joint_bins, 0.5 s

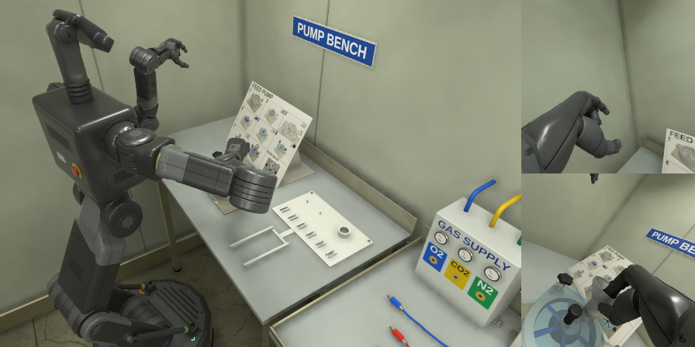R joints 89 76 -122 135 147 30 -72, 402 -173 161, 50 34 -79, 67 43 61, 0, tips 17 30 124, 25 45 124, 6 44 124, -10 43 56, -22 42 51. L joints 54 3 -29 132 -33 -115 50, 469 159 429, 77 0 -64, -49 -64 -59, 34, tips 15 -13 124, 15 -81 126, 6 -43 74, -10 -41 66, -21 -39 60. Torso joints 388. Base. Camera -375 -1004 910, 60 55 -59, 68 -74 0

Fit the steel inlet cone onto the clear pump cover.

114 128 131 126 100 134 144 0 128 128 128 128 128 128 128 128 128 128 128 128 128 128 128 128 128 128 128 128 128 128 89 128 128 128 128 128 128 128 128 128 128 128 128 128 128 128 128 128 128 128
